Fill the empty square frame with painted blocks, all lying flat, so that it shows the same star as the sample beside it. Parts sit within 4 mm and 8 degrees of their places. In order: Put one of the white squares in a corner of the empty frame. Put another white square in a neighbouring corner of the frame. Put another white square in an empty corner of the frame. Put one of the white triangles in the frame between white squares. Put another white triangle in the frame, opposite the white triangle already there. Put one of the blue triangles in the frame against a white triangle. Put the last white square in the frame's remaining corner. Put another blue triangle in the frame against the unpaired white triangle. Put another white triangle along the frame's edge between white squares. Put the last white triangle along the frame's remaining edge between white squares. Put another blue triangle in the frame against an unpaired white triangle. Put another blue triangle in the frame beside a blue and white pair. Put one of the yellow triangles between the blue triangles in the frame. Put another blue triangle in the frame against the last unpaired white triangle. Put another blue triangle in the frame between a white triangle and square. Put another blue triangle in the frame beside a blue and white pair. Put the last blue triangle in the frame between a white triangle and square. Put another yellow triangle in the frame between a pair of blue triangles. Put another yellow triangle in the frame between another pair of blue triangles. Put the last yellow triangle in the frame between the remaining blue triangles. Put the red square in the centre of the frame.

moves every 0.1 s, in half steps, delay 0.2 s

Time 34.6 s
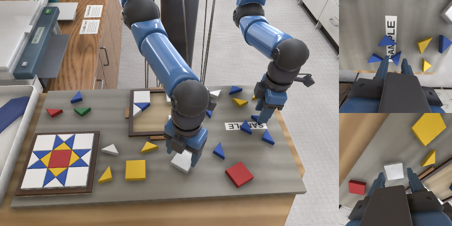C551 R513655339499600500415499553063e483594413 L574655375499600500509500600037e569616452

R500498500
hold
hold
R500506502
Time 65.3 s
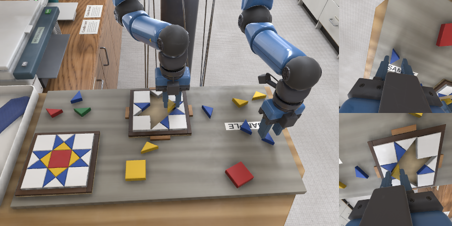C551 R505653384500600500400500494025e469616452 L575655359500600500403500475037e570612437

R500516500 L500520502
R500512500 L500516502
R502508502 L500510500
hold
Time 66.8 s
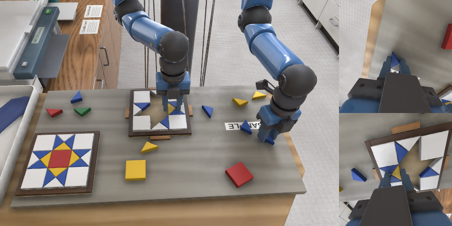C551 R505658384500600500400500494031e468616453 L575661359500600500403500475026e570612438

R486480502500502500500 L485462508
R471482506500504500505 L468468516500502500500
R439488510500510500500 L439478528500504500500
R411494514500514500500 L413488542502506500500
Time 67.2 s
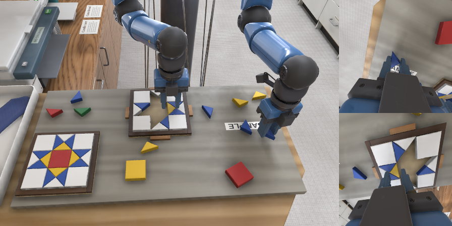C551 R503654384500600500400500495031e468616453 L573654360500600500403500475026e569612438

R395498516500516502500 L394494553502508500500
R387500517500518502500 L384498556500508502500
R383500518500518500500 L382500556500508502500
R384500520500518500500 L382500556500508502500
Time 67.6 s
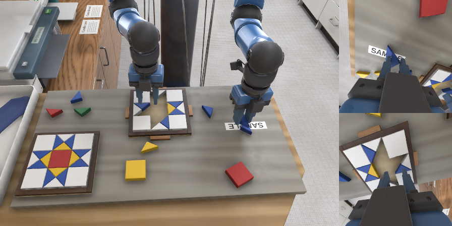C551 R483653387500600500400500506036e463617460 L553652369501600500402501480026e565614444

R383500518500518502500 L382500556500508502500
R383500518500518502500 L383500558500508502500
R381502518500520502500 L382502556502508502500
R385504517501518504500 L384502554502508502500
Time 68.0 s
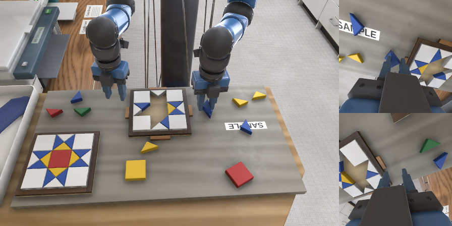C551 R458653391501600500402501520036e460618467 L527652382500600500401500486026e560616451

R397508514501516504500 L395504548500508502500
R415508511500514502500 L415506540500506502500
R441508508500510502500 L441506528500504502500
R466504505 L466504517
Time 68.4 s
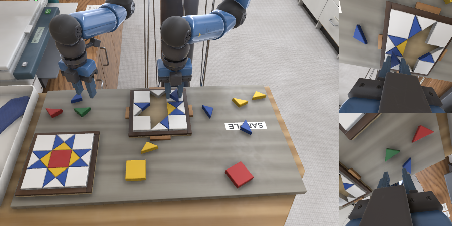C551 R434654395501600500405501533036e459618468 L504652394500600500400500492026e554615452

R486502502500502502500 L485502508
R496500501
hold
hold
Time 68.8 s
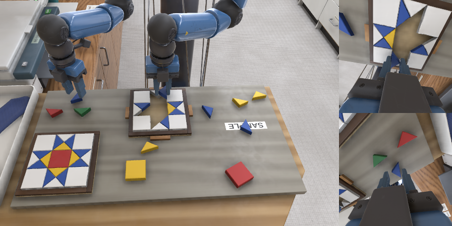C551 R428655396500600500407500536036e458618467 L497653397500600500400500493026e551615452

hold
R500508502 L498504500
R501516504 L498512500
R500520502 L500516500
R500520500 L502516502
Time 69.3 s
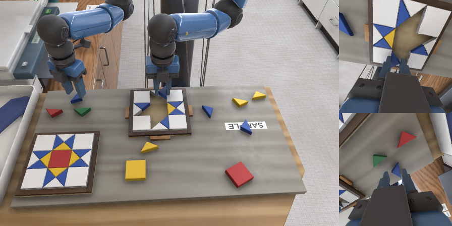C551 R428656396500600500407500536036e458618467 L497654397500600500400500493026e551615452

R500516500 L500512502
R500510500 L500508502
hold
hold
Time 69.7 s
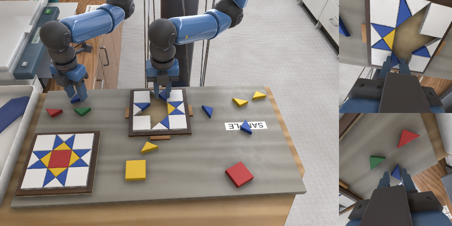C551 R428660396500600500407500536036e459618468 L497657397500600500400500493026e551615453

R502498500500500500486 L500498500500502500506
hold
R500500500
L500500500
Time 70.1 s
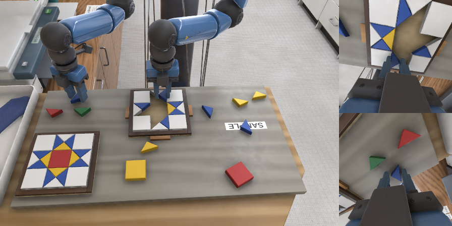C551 R428660396500600500407500536036e459618468 L497657397500600500400500494026e551615453

hold
hold
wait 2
R500482502 L500492500
R502464502 L502482500
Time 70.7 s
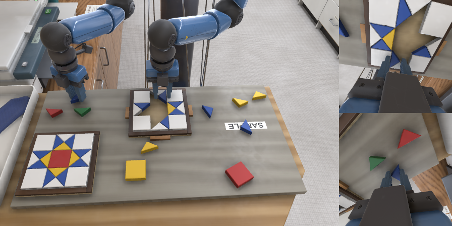C551 R428661396500600500407500536025e459618468 L497657397500600500400500494032e551615453

R514462500500498500500 L513480494500498500500
R530468500500494500500 L530484486500498500505
R559478500500490500500 L561490474500496498500
R585488499498484500500 L588494462500494498500
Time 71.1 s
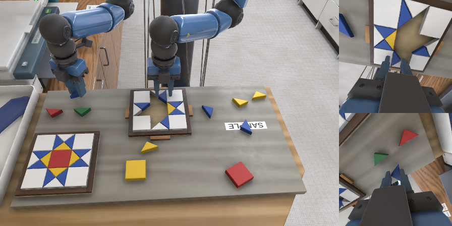C551 R430654396500600500406500535025e459618467 L499654396500600500400500493032e552615453

R603494500498480500500 L605498454500494500500
R611498501500478498500 L612500451500494500500
R613500501502478498500 L614500448500494500500
R613502501502478498500 L614500448500494498500
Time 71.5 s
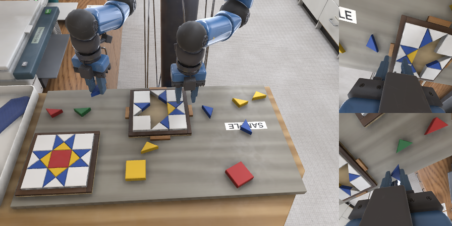C551 R449651396499600499403499523025e460618472 L519653387500600500401500489037e557616453

R613502501500476498500 L614500448500492498500
R611502501500476498500 L612502449500492498500
R599504501502480498500 L601506454500494498500
R581506501502484498500 L584508463
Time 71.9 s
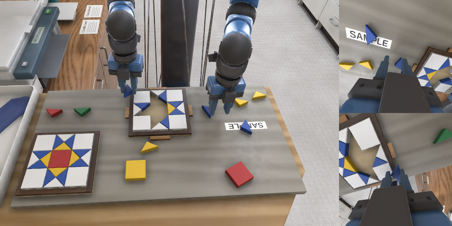C551 R474652396499600499400499505025e459618472 L544653376500600500401500484037e562616451

R557506500502490498500 L559508474498498498500
R534506501502494498500 L534506483498498498500
R516502500 L513502492
hold
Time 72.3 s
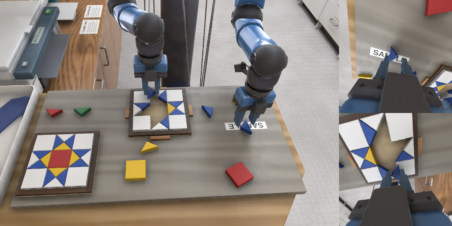C551 R488653397499600500400499495025e460618467 L559655369500600500402500482037e565615446

hold
hold
hold
R500506500 L500508500
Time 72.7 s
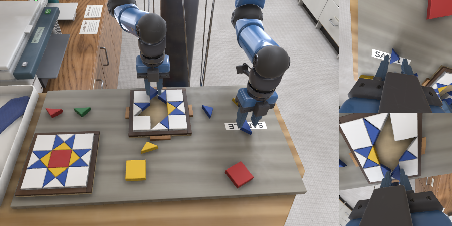C551 R490653397500600500400500494025e461618467 L561655368500600500402500481037e566615446

R498512500500498500500 L500514502
R498516500 L498520502
R500516500 L498520500
R500512502 L500516500
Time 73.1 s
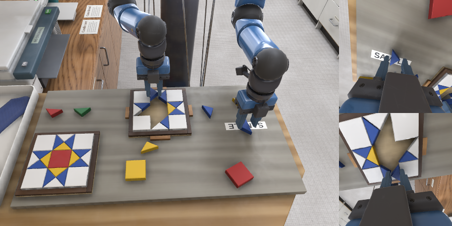C551 R490655396500600500400500493025e461618467 L561657368501600500402500481037e566615446

R500508500 L500510500
hold
L500500500
R500498500500500500506 L500500500500500502486
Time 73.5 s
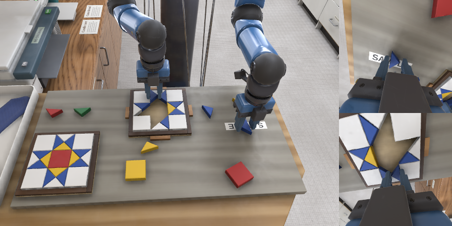C551 R490658397500600501400500493025e460618468 L561660368501600500402501481037e566615447

hold
hold
hold
hold
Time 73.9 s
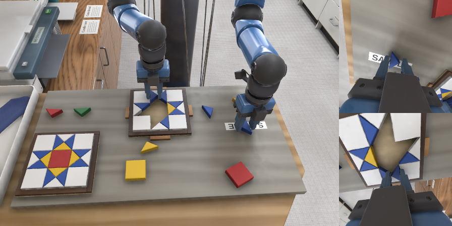C551 R490657397500600501400500493032e460618468 L561661368500600500402500481037e566615447

hold
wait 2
R500492502 L500482502
R498484500 L498466502
R489480495498502500500 L486462502500508500500
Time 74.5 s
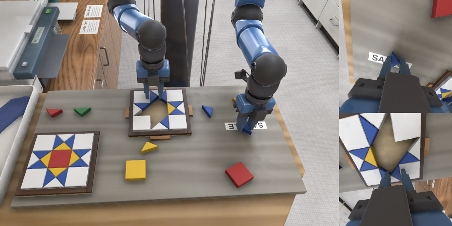C551 R490657397500600501400500493031e460618468 L561660368500600500402500481026e566615447

R472482490500504500540 L468468504502520500500
R447488481500506500540 L439478508502538500500
R423492470500508500540 L411486512500554500500
R406496464500508500540 L393494514500564500500
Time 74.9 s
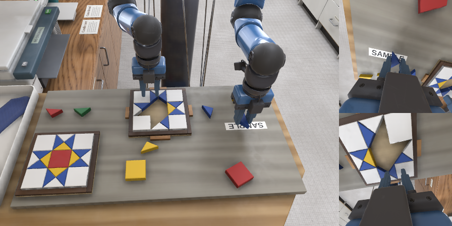C551 R486653395500600500400500495031e460618467 L556653369500600500400500492026e565615445

R400496463500510500540 L385498515500570500500
R398496461500512502534 L381500516500574502500
R398496459500510502500 L381500518500574502500
R398498461500510502500 L381500516500572502500
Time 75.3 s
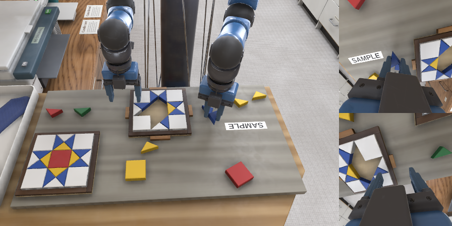C551 R466652387501600500400501503081e460618464 L532651372501600500409501541026e559614445

R396498461498510502500 L381500516500572502500
R396496459498510502500 L381500516500574502500
R398496461500510502500 L385502515500572502500
R411498466500510502500 L399504514500562502500
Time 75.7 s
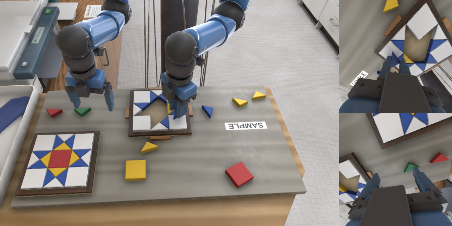C551 R443652378501600500401501510094e457617455 L506652376501600500445500584026e550611441

R428498471500508502500 L417506513500552500500
R451496480500506502500 L443504508500536502500
R472496490 L466502505500522502500
R487498496 L486500504
